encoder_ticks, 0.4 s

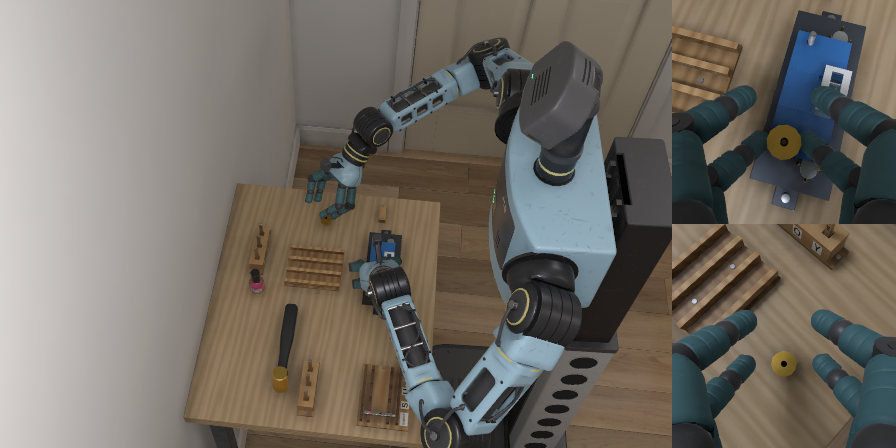R joints 2 60 -27 116 58 -44 81, 462 -216 79, 48 43 -77, 67 -75 0, 36, tips 19 -26 131, 19 26 131, -19 30 131, -19 -30 131. L joints 25 32 -67 116 41 -56 80, 338 -61 67, 14 -63 -77, -98 -21 0, 37, tips 19 26 131, 19 -26 131, -19 -18 130, -19 18 130. Torso joints 780. Base. Camera 357 877 1606, 4 -56 -82, -100 -7 0
2067,2734,1739,3366,2707,1552,2975,36,19,-26,131,19,26,131,-19,30,131,-19,-30,131,2331,2411,1290,3372,2520,1411,2962,37,19,26,131,19,-26,131,-19,-18,130,-19,18,130,780,0,0,2048

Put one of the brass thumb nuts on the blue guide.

2068,2733,1738,3366,2707,1551,2975,36,19,-26,131,19,27,131,-19,30,131,-19,-30,131,2338,2413,1293,3378,2533,1404,2956,33,19,24,131,19,-24,131,-19,-18,130,-19,17,130,780,0,0,2048
